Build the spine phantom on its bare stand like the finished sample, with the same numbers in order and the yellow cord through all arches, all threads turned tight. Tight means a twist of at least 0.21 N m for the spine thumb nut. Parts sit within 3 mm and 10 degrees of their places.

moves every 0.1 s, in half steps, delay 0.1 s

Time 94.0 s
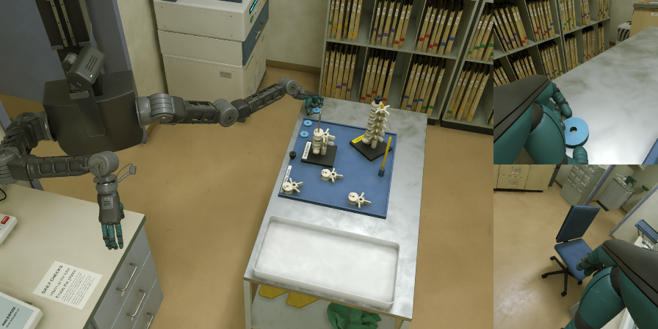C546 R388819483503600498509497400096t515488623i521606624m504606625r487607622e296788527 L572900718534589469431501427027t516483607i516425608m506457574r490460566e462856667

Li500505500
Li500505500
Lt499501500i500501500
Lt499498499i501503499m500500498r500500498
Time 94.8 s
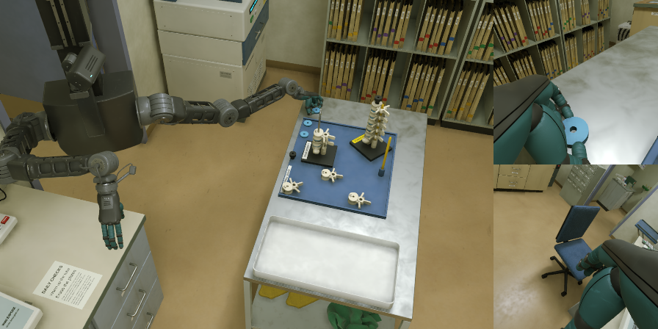C546 R388819483503600498509497400096t515488623i521606624m504606625r487607622e296788527 L572900718534589468431501427020t517478606i517430607m506457571r490460563e462856667

Lt500495499i501506499m500500497
Lt500496499i501505499m500500497r500500497
L500498500t500495499i501506498m500500497
L500486500t500494499i501507498m500500497r500499497
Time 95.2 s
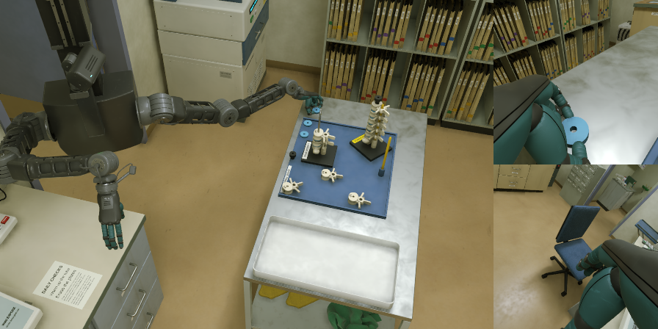C546 R388819483503600498509497400096t515488623i521606624m504606625r487607622e296788527 L572900718534589469431501427020t517478606i517429608m506457567r490460559e462856667

L500468498t500496499i501505499m500500497
L503452488500506500500t500497499i501504499m500499498
L503442475500510500500r500499499
L503432457500516500500m500499500r500499500
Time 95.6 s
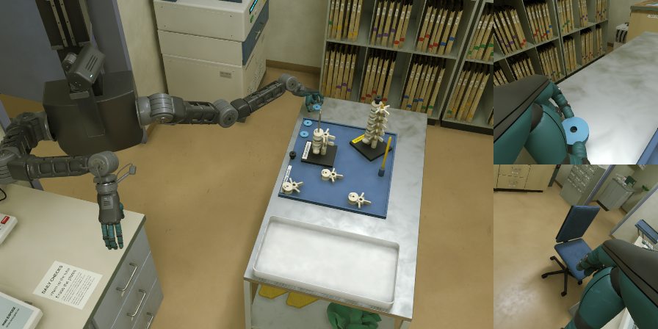C546 R388819483503600498509497400096t515488623i521606624m504606625r487607622e296788527 L572891716533589468429501430021t517478607i517429608m506456564r490458557e462857666

L502426443500520500500
L503422435498522500500
L505422433498522500500t500496499i500505498
L506422429500522500500i500506498r500500499
